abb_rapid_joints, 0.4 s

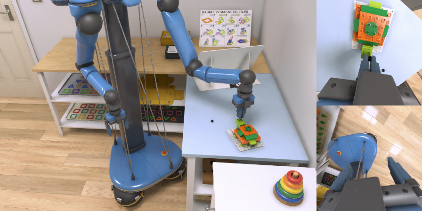R joints -2 -42 128 0 -86 2, 180 -212 774, 0 0 -100, 0 -100 0, 94. L joints 10 25 83 0 -108 -30, 570 307 877, 0 0 -100, -33 -94 0, 8. Torso joints 686. Base. Camera 1236 -593 1756, -68 42 -60, 56 83 -5
T_ROB_R: MoveAbsJ [-2.0,-41.9,128.1,0.0,-86.2,2.0], vmax, fine, tool0;
T_ROB_R: g_MoveTo 94.0;
T_ROB_L: MoveAbsJ [10.4,24.9,83.2,-0.2,-108.2,-29.9], vmax, fine, tool0;
T_ROB_L: g_MoveTo 7.7;
Set_torso [686.3];
Set_base [0.0,0.0,0.0];

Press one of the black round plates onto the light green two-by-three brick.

T_ROB_L: MoveAbsJ [10.4,24.5,81.3,-0.2,-105.9,-29.9], vmax, fine, tool0;
T_ROB_L: g_MoveTo 0.2;
Set_base [0.1,-0.1,0.0];
